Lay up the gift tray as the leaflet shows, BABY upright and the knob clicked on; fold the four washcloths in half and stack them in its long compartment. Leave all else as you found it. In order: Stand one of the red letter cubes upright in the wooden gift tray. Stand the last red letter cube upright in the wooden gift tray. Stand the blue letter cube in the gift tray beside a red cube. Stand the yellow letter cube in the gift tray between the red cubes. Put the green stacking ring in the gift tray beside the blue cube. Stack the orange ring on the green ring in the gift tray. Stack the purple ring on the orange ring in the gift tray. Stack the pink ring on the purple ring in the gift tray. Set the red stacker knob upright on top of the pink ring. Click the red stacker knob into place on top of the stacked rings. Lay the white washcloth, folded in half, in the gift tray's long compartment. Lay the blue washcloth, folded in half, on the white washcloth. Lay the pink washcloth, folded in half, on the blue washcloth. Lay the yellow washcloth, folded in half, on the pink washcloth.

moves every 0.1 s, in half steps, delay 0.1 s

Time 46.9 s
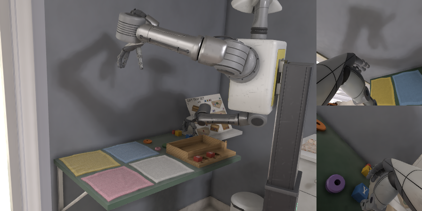C512 R555652739505597525437484576057t513514634i526587635m507588635r489543571e641599658 L462534638500600500587500451104t509510633i525388635m506387635r489387631e469489538

R502524502
R500520500
R500512500
R500508500
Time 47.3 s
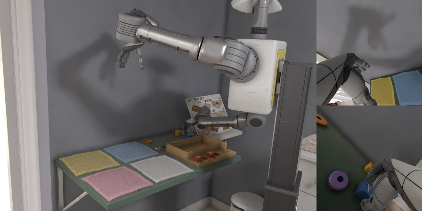C512 R555657740506596526437483576057t513514634i526587635m507588635r489543571e639600657 L462534638500600500587500451104t509510633i525388635m506387635r489387631e469489538

R502504500
hold
hold
hold
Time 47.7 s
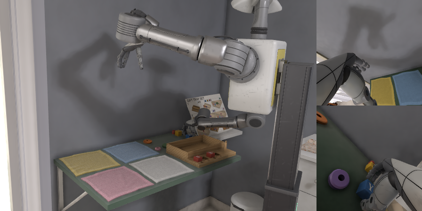C512 R555659740505596526437483576057t513514634i526587635m507588635r489543571e638600657 L462534638500600500587500451104t509510633i525388635m506387635r489387631e469489538

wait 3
R500496496
hold
hold
R500498498t500502500
Rt501505500i500496500m500496500
Rt501506500i500495500m500495500
Ri500495500
Rt501504500i500495500m500495500
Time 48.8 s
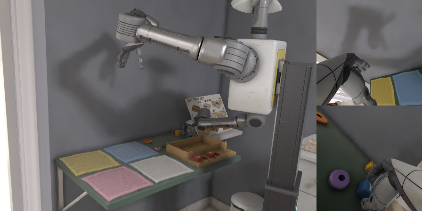C512 R555659740505596526437483576053t513517634i526586635m507586635r489543571e638600656 L462534638500600500587500451104t509510633i525388635m506387635r489387631e469489538

Rt501503500i500495500m500495500
Rt501503500i500495500m500495500
Rt501503500i500495500m500495500
Rt501504500i500495500m500495500
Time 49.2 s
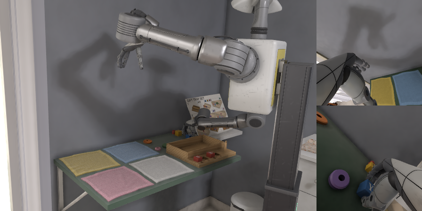C512 R555659740505596526437483576040t514522634i525578635m507579635r489543571e638600656 L462534638500600500587500451104t509510633i525388635m506387635r489387631e469489538

Ri500495500m500495500
Rt501504500i500495500m500495500
Rt500501500i500499500m500499500
Rt501509498i499497499m500497499r500501498
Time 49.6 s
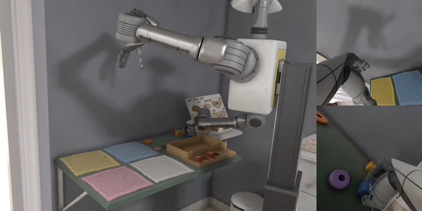C512 R555659740505596526437483576034t514524634i526573636m507574636r489543571e638600656 L462534638500600500587500451104t509510633i525388635m506387635r489387631e469489538

Rt501517496i499493498m500494497r500500497
Rt502521495i499491498m500492497r500500497
Rt501519495r500500497
Rt502520495i499489497m499490497r500500497
Rt501520495r500500497
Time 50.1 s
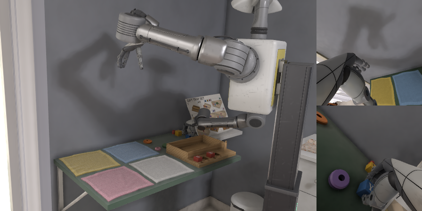C512 R555659740505596526437483576031t515526634i526574635m507574635r489543568e638600656 L462534638500600500587500451104t509510633i525388635m506387635r489387631e469489538

Rt501520495r500500497
Rt501520495m500491497r500501497
R500490496t501520495i499490498r500501497
R501478494t501520495r500501497
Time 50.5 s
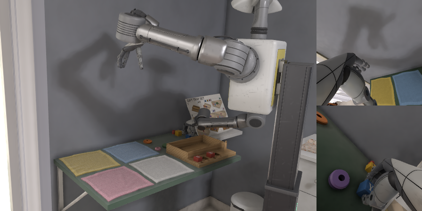C512 R555659740505596526437483576031t515526634i526573635m506573635r489544564e638600656 L462534638500600500587500451104t509510633i525388635m506387635r489387631e469489538

R503462490t501520495r500501498
R504446484t501520495
R507434475t501520495r500502499
R512426461t501520495
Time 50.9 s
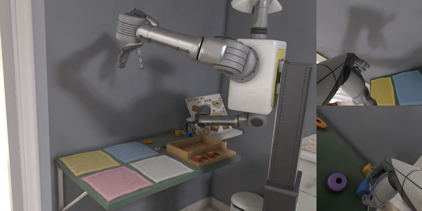C512 R555652739505596526437483576031t515526634i526573636m507573635r489545561e641599657 L462534638500600500587500451104t509510633i525388635m506387635r489387631e469489538

R518428446t501520495e543492494
R523438432500498500500t501520495e546494485
R528452423t501520495e547498471
R533464417502498500500t501520495e544502460
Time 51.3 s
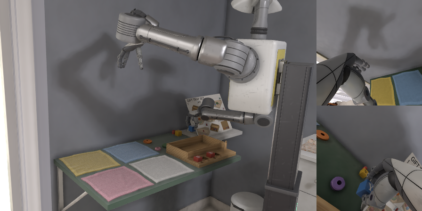C512 R559639729505596527437482575031t515526634i526573636m507573635r489547560e650598655 L462534638500600500587500451104t509510633i525388635m506387635r489387631e469489538

R535474413t501520495
R536482411t502520495
R536488411t502520495
R538492411500500500500t502520495
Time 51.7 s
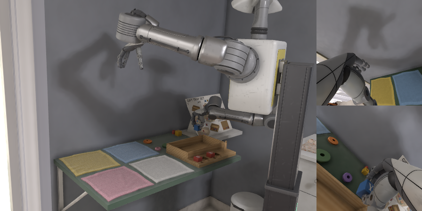C512 R565633712504596528436481574031t515526634i526573636m507573635r489547560e660599645 L462534638500600500587500451104t509510633i525388635m506387635r489387631e469489538

R538496409t502520495
R538498409500498500500t502520495e543494436
R538498411t502520495
R538500411500498500500t502520495
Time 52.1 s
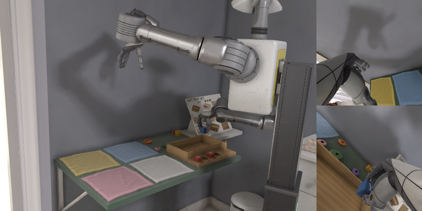C512 R573632694504596528436481574031t515526634i526573636m507573635r489547560e669599631 L462534638500600500587500451104t509510633i525388635m506387635r489387631e469489539

R538504411t502520495
R538506411t502520495i498490497
R539512414500500502500t502520495e539478418
R539522418502500502500t502520495e539472418
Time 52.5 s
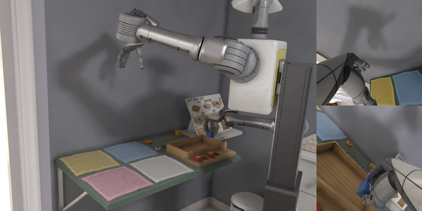C512 R580632677503596528435480574031t515526634i526573636m507573635r489547560e678596614 L462534638500600500587500451104t509510633i525388635m506387635r489387631e469489539

R533538433t502520495
R523558454t502520495
R513566475500500500500t502520495
R505562488t502520495
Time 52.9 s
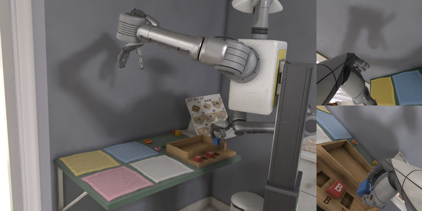C512 R587640663502596530435479573031t514526634i525573635m507573635r489547560e684591599 L462534637500600500587500451104t509510633i525388635m506387635r489387631e469489539

R502548496t502520495
R502534500t501520495
R502520498t501520495
Rt501520495
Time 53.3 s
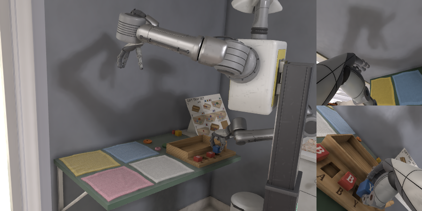C512 R587651662502596529435479573031t514526634i525573635m507573635r489547560e682592595 L462535638500600500587500451104t509510633i525388635m506387635r489387631e469489539

R500500498t501520495
Rt501520495
Rt501520495
Rt501520495
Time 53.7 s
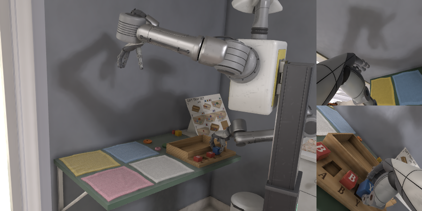C512 R587652662502596529435479573031t514526634i525573635m507573635r489547560e681592594 L462534637500600500587500451104t509510633i525388635m506387635r489387631e469489539

Rt501520495
R502498500t501520495
Rt501520495
Rt501520495
Rt501520495
Rt501520495
R500500498t501520495
R500502498t501520495
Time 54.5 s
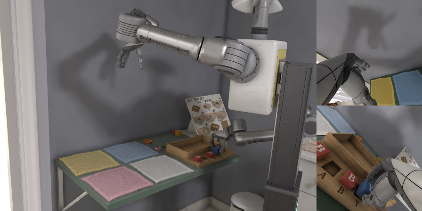C512 R587652662502596529435479573031t514526634i525573635m507573635r489547560e681592595 L462534637500600500587500451104t509510633i525388635m506387635r489387631e469489539

R500504498t501520495
R502506496t501520495
R500506496t501520495e500502504
R500504498t501520495e499502506
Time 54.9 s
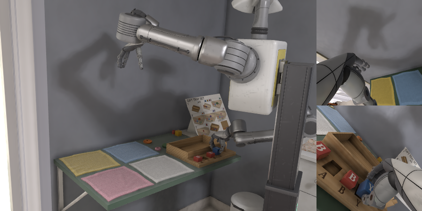C512 R587653662502596529436479573031t514526634i525573635m507573635r489547560e681592594 L462534637500600500587500451104t509510633i525388635m506387635r489387631e469489539

R500504500t501520495e498502504
R502506498t501520495e496502500
R500506498t501520495e496502500
R500504498t501520495e498502500
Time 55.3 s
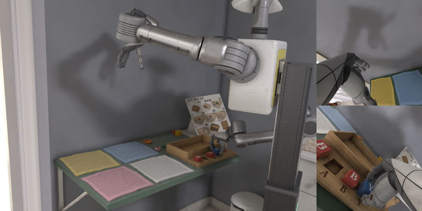C512 R587654662502596529435479573031t514526634i525573635m507573635r489547560e681592595 L462534638500600500587500451104t509510633i525388635m506387635r489387631e469489539

R500504498t501520495e498502502
R502502498t501520495e498502502
Rt501520495e500502502
Rt501520495
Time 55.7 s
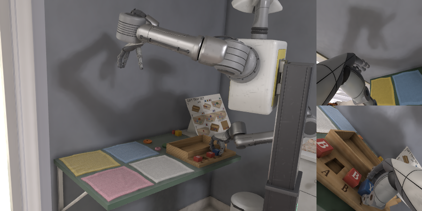C512 R587655662502596529436479573031t514526634i525573635m507573635r489547560e680592595 L462534637500600500587500451104t509510633i525388635m506387635r489387631e469489539

Rt501520495
Rt500514497i500493498m500494498
Rt500504499i500498499m500498499
R502498496t500499500i500501500m500501500
hold
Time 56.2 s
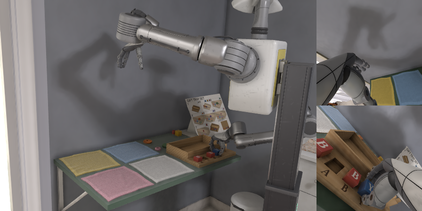C512 R587655662502596529435479573033t514525634i526574635m507574635r489547560e681592595 L462534638500600500587500451104t509510633i525388635m506387635r489387631e469489539

Rt500499500i500501500m500501500
Rm500501500
Rt500497500i500503500m500503500
hold
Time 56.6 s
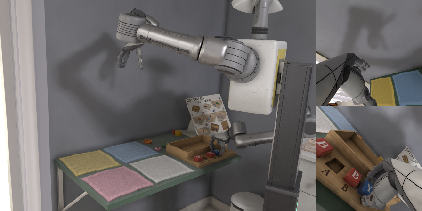C512 R587655662502596529435479573036t514524634i526575635m507576635r489547560e681592594 L462534637500600500587500451104t509510633i525388635m506387635r489387631e469489539

hold
Rt500499500
hold
R502496498
R502484498
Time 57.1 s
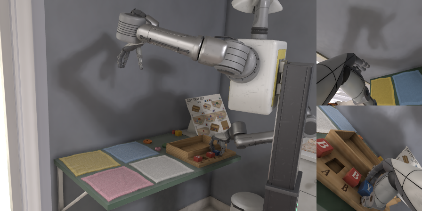C512 R587655662502596529435479573040t514522634i526578635m507578635r489547560e681592594 L462534637500600500587500451104t509510633i525388635m506387635r489387631e469489539

R502470500i500501500m500501500r500499503
R500454502t500501500r500498505
R495442510500500498500r500499506
R485434529498500496500r500499506e496512558
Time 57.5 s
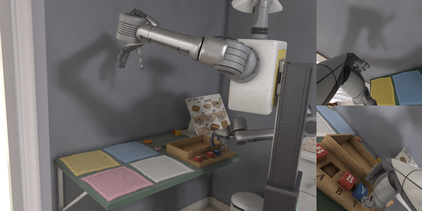C512 R588650662502596529435479573041t514521634i526578635m507579635r489546563e682591595 L462534637500600500587500451104t509510633i525388635m506387635r489387631e469489539

R475436550497500494500r500499505
R465450569495498491500r500498504
R458468578495498491500t500498500i500503500m500502500
R455482582497500494500m500503500
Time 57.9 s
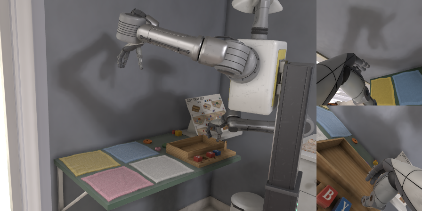C512 R582637674506596527434484573040t514522634i526579635m507579635r489544570e679595610 L462534637500600500587500451104t509510633i525388635m506387635r489387631e469489539

R455488582497500494500r500500501e442522596
R455490582t500499500e442514594
R455492584498500496500t500499500e440510588
R455496582498502496500e439508582
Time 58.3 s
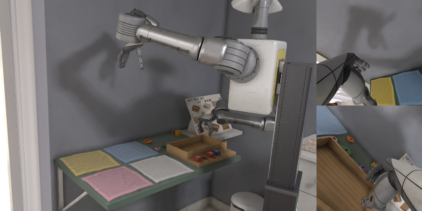C512 R572636691510596524433489574045t514520634i526582635m507582635r489543571e668600629 L462534638500600500587500451104t509510633i525388635m506387635r489387631e469489539

R455496582498502496500
R453498582498500498500
R453498582498500498500
R455498582498500498500
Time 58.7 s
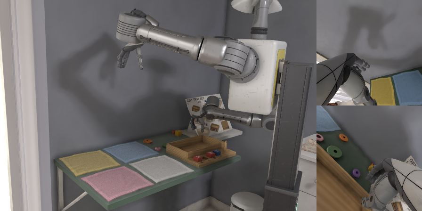C512 R563636708513597522433492574045t514520634i526582635m507582635r489543571e656600645 L462534638500600500587500451104t509510633i525388635m506387635r489387631e469489539

R455500582498500498500
R455502582498500498500
R455506580498500498500
R455508580
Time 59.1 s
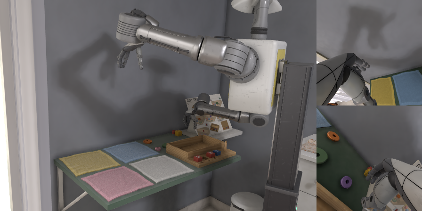C512 R554637726516597520434496575045t514520634i526582635m507582635r489543571e643598658 L462534638500600500587500451104t509510633i525388635m506387635r489387631e469489538

R457512582498500500500
R457516580498500498500
R462520578
R464526573500500500500
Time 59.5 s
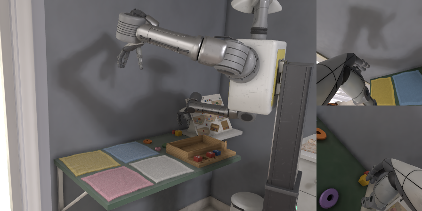C512 R545640743518597517434499575046t514520634i526582635m507582635r489543571e630595668 L462534638500600500587500451104t509510633i525388635m506387635r489387631e469489538

R471530565498500500500
R476532554
R484530541
R489526525
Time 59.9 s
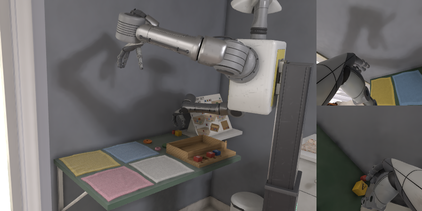C512 R539647756519597515434501575046t514520634i526582635m507582635r489543571e616590675 L462534638500600500587500451104t509510633i525388635m506387635r489387631e469489538

R494518515500500502500
R499510506
R502502498502500500500
hold
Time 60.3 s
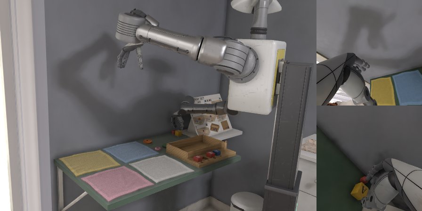C512 R537651760518597515434501575046t514520634i526582635m507582635r489543571e611588676 L462534638500600500587500451104t509510633i525388635m506387635r489387631e469489538

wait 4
R500498496
hold
hold
hold
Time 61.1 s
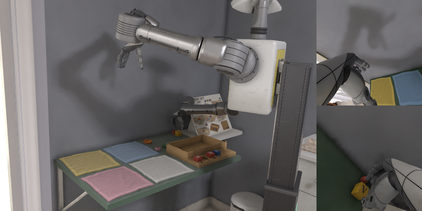C512 R537651760518597516434500575046t514520634i526582635m507582635r489543571e611589675 L462534638500600500587500451104t509510633i525388635m506387635r489387631e469489538

R502500498
R502504498
R502508498
R502510500
R502514500
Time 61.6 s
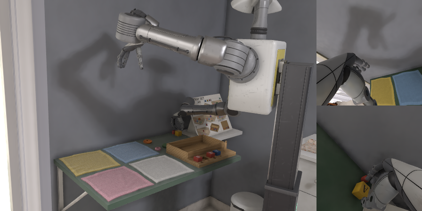C512 R538652760518597516434500575046t514520634i526582635m507582635r489543571e611589675 L462534638500600500587500451104t509510633i525388635m506387635r489387631e469489538

R504518498
R502516498
R502512498
R500508498
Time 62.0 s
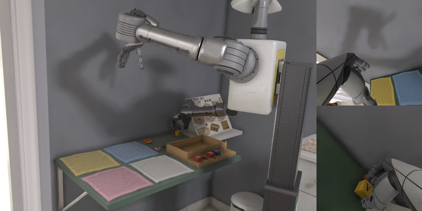C512 R538656760518597516434500575046t514520634i526582635m507582635r489543571e609589675 L462534638500600500587500451104t509510633i525388635m506387635r489387631e469489538

R502506498
hold
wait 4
R502494498
hold
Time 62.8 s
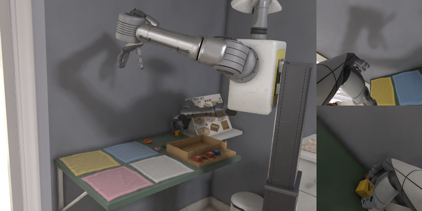C512 R538658760518597516434500575046t514520634i526582635m507582635r489543571e608589674 L462534638500600500587500451104t509510633i525388635m506387635r489387631e469489538

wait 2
Rt501503500i500497500m500497500
Rt501505500i500495500m500495500
Ri500495500
Rt501504500i500495500m500495500
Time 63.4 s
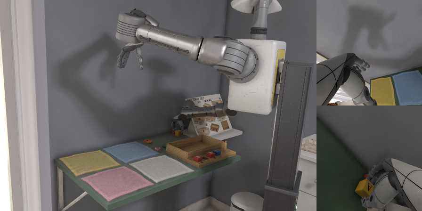C512 R538658761518597516434500575041t514522634i526579635m507579635r489543571e609589675 L462534638500600500587500451104t509510633i525388635m506387635r489387631e469489538

Rt501503500i500495500m500495500
Rt501503500i500495500m500495500
Rt500502500i500499500m500499500
Rt501510498i499496499m499497499r500500498
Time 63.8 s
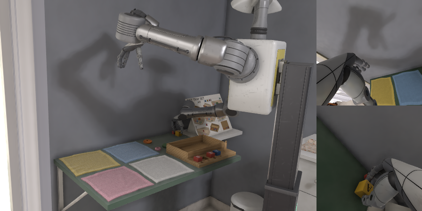C512 R538658761518597516434500575034t514525634i526575636m507575635r489543571e609589675 L462534638500600500587500451104t509510633i525388635m506387635r489387631e469489538

Rt502518496i499493498m499493497r500500497
Rt502520495i499491498m499492497r500500497
Rt502520495i499489498m500490497r500500497
Rt501520495i499489497m500490497r500500497
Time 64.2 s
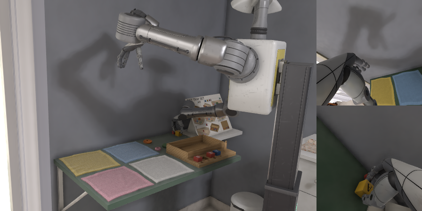C512 R538658761518597516434500575031t515527634i526574636m506574635r489543568e609589675 L462534638500600500587500451104t509510633i525388635m506387635r489387631e469489538

Rt501520495r500500497
Rt501520495r500500497
Rt501520495r500501497
R501488494t501521495r500501497
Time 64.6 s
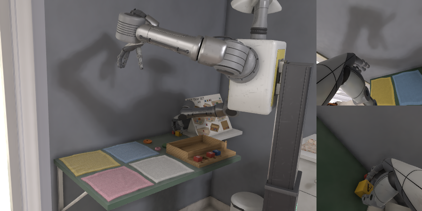C512 R538658761518597516434500575031t515526634i526573635m507573635r489543565e609589675 L462534638500600500587500451104t509510633i525388635m506387635r489387631e469489538

R501476490t501521495r500501497
R502458484t501521495r500501498
R503446472500498500500t501521495e529496507
R505436454500496500500t501520495r500502499
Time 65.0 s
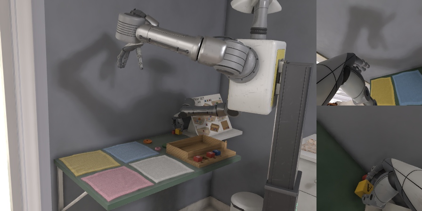C512 R538652759518597516434500575031t515526634i526573635m507573635r489545561e611590674 L462534638500600500587500451104t509510633i525388635m506387635r489387631e469489538

R509432433500494500500t501520495
R513436415498492500500t501521495
R514446403498488500500t501521495
R515458399498482498500t501521495
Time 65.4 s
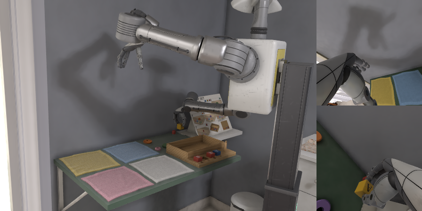C512 R540639745517597517430499572031t515526634i526573635m507573635r489547560e623591673 L462534638500600500587500451104t509510633i525388635m506387635r489387631e469489538

R515468399498474498500t501521494
R514474407498466498500t501521494i498490498
R513482419498462500500t501521494
R514486429498460500500t501520495
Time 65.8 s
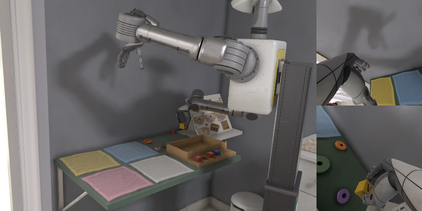C512 R543633726514597521418499557031t515527634i526573636m507574635r489547560e636593668 L462534638500600500587500451104t509510633i525388635m506387635r489387631e469489538

R511490437498460500500t501520494
R510492441498460500500t501520494
R510492445498462500500t501520494
R509492449498462500500t501520495
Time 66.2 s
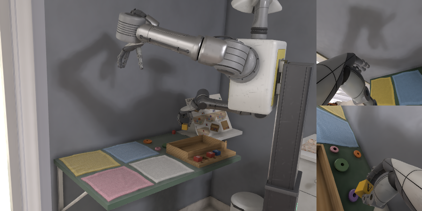C512 R544631715508597523406500535031t515527634i525574636m507574635r489547560e647590669 L462534638500600500587500451104t509510633i525388635m506387635r489387631e469489538

R509496451498460500500t501520495
R509496453498460500500t501520495
R509496455498460500500t501520495
R509496457498460500500t501520495
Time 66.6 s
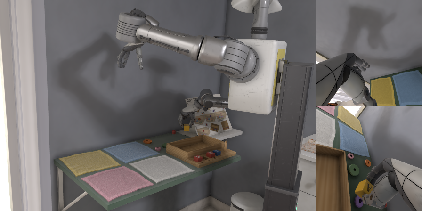C512 R546631705502597525400500509031t515527634i525573636m507574635r489547560e655583673 L462534638500600500587500451104t509510633i525388635m506387635r489387631e469489538

R508496459498460500500t500520495
R508496459498460500500t500520495i499490497
R510498459498462500500t500520495
R510498459498462500500t500520495
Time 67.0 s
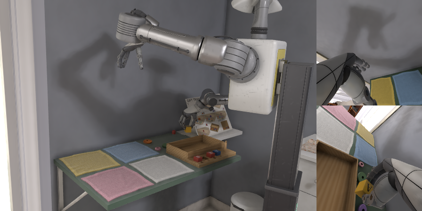C512 R547630696495597524403501477031t515526634i525573636m507574635r489547560e659574679 L462534638500600500587500451104t509510633i525388635m506387635r489387631e469489538

R512498459498460500500t500520495
R512498461500460500500t500520495
R512498461500460500500t500520495
R512496463498460500500t500520495
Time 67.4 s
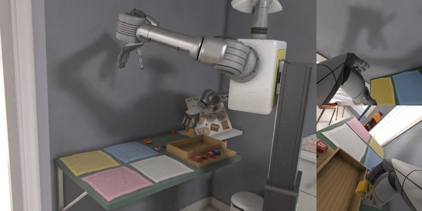C512 R549630688489597522413501452031t515526634i526573635m507574635r489547560e661564685 L462534638500600500587500451104t509510633i525388635m506387635r489387631e469489538

R512496463498460500500t500520495
R512498463498462500500t500520495
R514500463498462500500t500520495
R514498465498460500500t500520495
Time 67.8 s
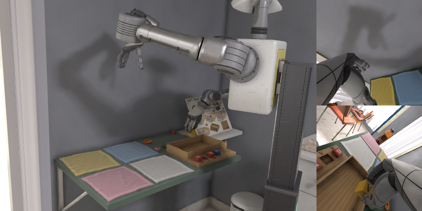C512 R551630681483597518429501430031t515526634i526573635m507574635r489547560e659555691 L462534638500600500587500451104t509510633i525388635m506387635r489387631e469489538

R514498465500460500500t500520495
R514498465500460500500t500520495
R514500465500460498500t500520495
R516500467498460498500t500520495
